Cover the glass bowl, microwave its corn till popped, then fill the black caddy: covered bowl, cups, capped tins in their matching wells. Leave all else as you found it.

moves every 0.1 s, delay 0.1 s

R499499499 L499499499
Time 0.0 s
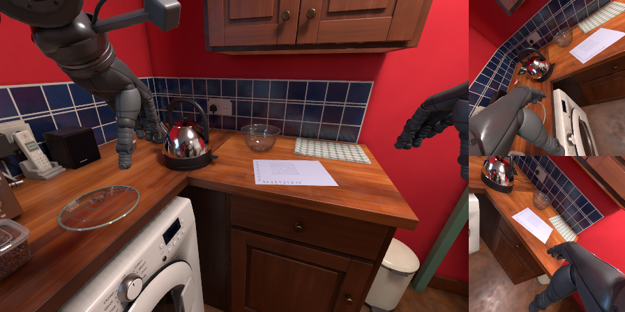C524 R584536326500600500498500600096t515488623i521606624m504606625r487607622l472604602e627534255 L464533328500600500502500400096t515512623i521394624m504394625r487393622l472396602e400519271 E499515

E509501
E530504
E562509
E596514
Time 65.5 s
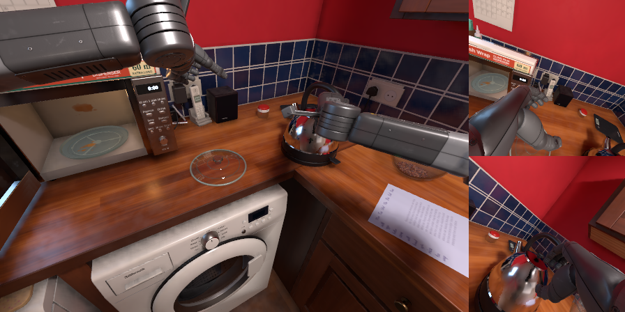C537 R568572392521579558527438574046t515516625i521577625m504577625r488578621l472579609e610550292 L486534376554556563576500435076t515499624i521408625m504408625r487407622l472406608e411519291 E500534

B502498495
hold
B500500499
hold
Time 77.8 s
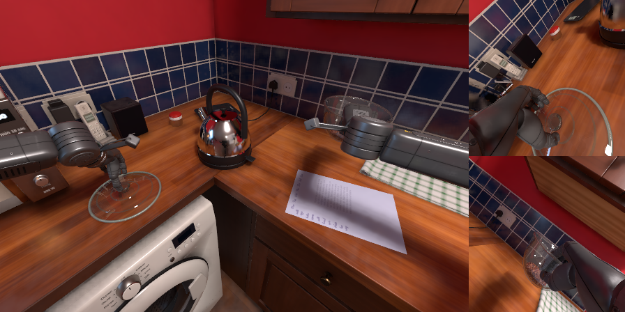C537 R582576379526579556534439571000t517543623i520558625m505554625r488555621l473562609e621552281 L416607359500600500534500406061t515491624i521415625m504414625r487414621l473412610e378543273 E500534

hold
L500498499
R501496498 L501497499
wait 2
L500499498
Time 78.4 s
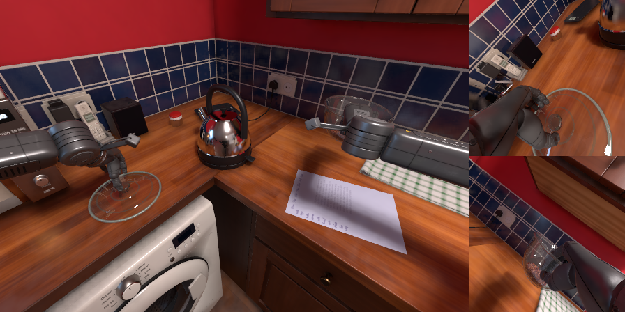C537 R583576379526579556534439572000t517543623i520558625m505554625r488555621l473562609e622552281 L416607359500600500534500406061t515491624i521415625m504414625r487414621l473412610e378543273 E500534

hold
Rt499535479l501499500 L500501498t500496500i500503500m500503500r500503500l500501500
L500507496t500491500i500508500m500508500r500508500l500507500
L500514494t500487500i500512500m500512500r500512500l500510500
L500517494t500489500i500512500m500512500r500512500l500510499
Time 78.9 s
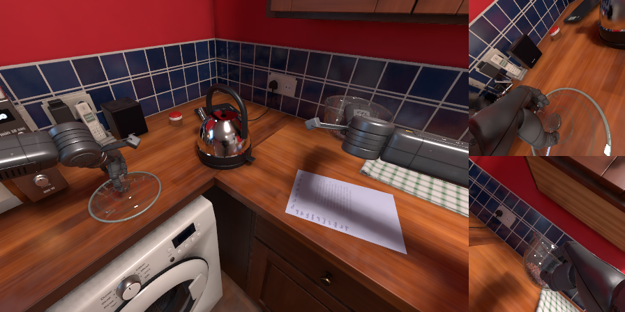C537 R583576379526579556534439571000t517543623i520558625m505554625r488555621l474562609e622552281 L416609359500600500534500406051t515486624i521420625m504419625r487419622l473417610e378544273 E500534

L500515497t500490500i500512500m500512500r500512500l500509499
L500508499t500491500i500505500m500510500r500507500l500510500
L500503499t500503500i500500499m500501500r500505500l500505500
Lt501492498i500505498m500500499r500503500l500505500
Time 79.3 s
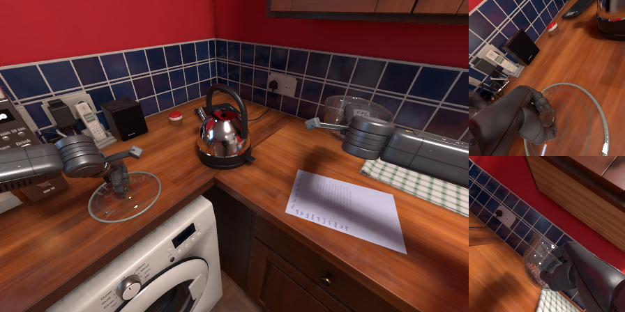C537 R583576379526579556534439571000t517543623i520558625m505554625r488555621l474562609e622552281 L416614358500600500534500406033t515478625i521430626m504431626r487432622l473430609e378546273 E500534

Rt498535479 Lt502482495i500510497m500502498
Lt503474492i499514497m500505498
Lt502476493m500506498
Li499515496m500507498r500502500l500502500
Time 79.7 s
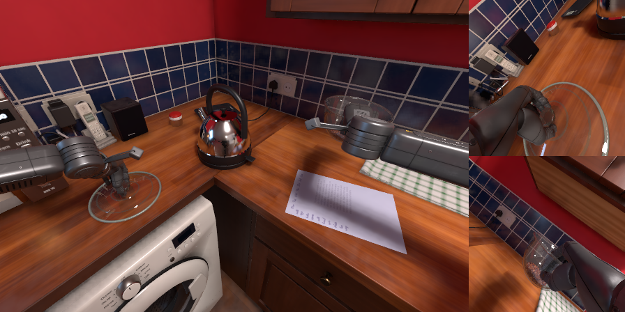C537 R583576379526579556534439572000t516543623i520558625m505554625r488555621l474562609e622552281 L416615358500600500534500406029t515475623i521430625m504430625r487434622l473433609e378546273 E500534

Lm500508498
Li500516496
hold
hold
Rt498534480
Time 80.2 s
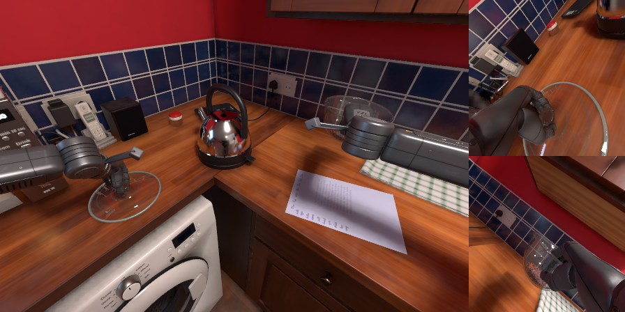C537 R583576379526579556534439572000t516543623i520558625m505554625r488555621l474562609e622552281 L417615358500600500534500406029t515475624i522431625m504431625r487436622l473434609e378546273 E500534

L500496499
hold
hold
hold
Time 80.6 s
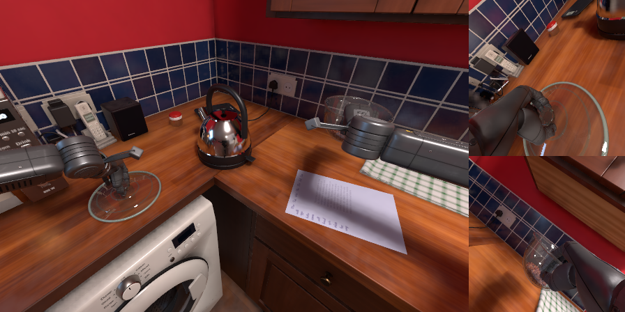C537 R583576379526579556534439571000t516543623i520558625m505554625r488555621l474562609e622552281 L417614358500600500534500406029t515475624i522431625m504431625r487436622l473434609e378546273 E500534

R490498494502496499500 L500486498
R480498490502491499500e502498497 L500473498e500488496
R469498486502486499500i499477489l499499500 L502462499501501500500
R463497483501483498500 L505457499500502500500
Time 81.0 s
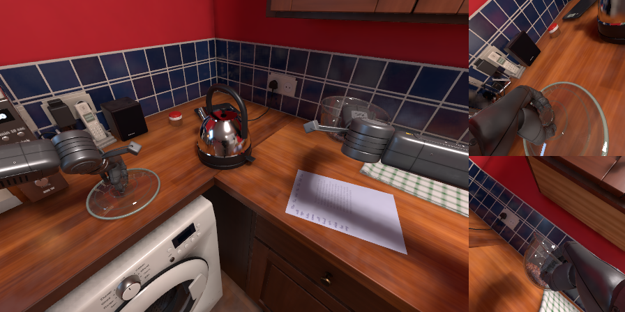C537 R577576377521579558528438574000t516543623i520557625m505554625r488555621l474562609e623552279 L417608358500600500534500406029t515475624i522431625m504431625r487436622l473434609e378542271 E500534

R458499481501481498500t497534480i499478490 L509451501500502500500
R457499482501480499500i497480491r500498499l500498499 L511446503500503500500
R458500483502480500500e500499499 L513444504500503500500e510478504
R457499482502480500500 L514442503500503500500e512475504
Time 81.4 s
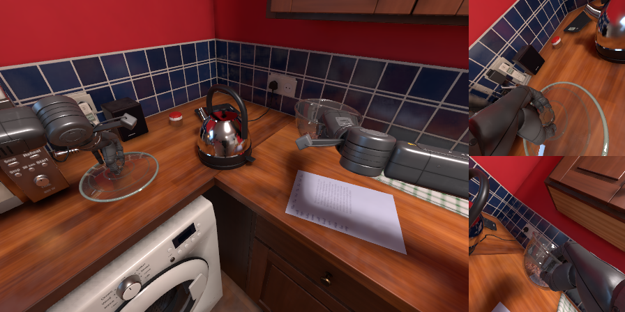C537 R560577370505579561506439579000t517542623i526557625m505553624r488556621l474562609e623553279 L420588359500600500530500405029t515475624i522431625m504431625r487436622l473434609e380536272 E500534

R457498481502480499500t496537478i493487494m499491495 L515442503500503501500e514476506
R458499482501481499500 L514443502500503501500e515478507
R457499482502480500500 L514442503500503500500e517477507
R457499483502480500500t498536479i496480491m501492496l501498500 L514443503500503500500e518477506
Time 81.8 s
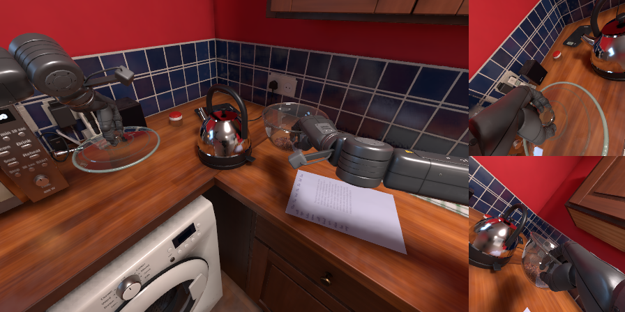C537 R538578363486579560481439577000t515542623i522558625m503553624r488556621l473562609e622552281 L427562361500600500526500403029t515475624i522431625m504431625r487436622l473434609e386526274 E500534

R457499482502480500500t498535480i497478490 L514443503500503500500e520477507
R458498483502481500500i499477489 L514444503500503500500e522478507
R458498483502480500500i501476488m502491494l499500500 L513445502500503500500e524478508
R456499483501480500500i497478489m501493496r500498499l498500500 L513449502501503500500e524480507
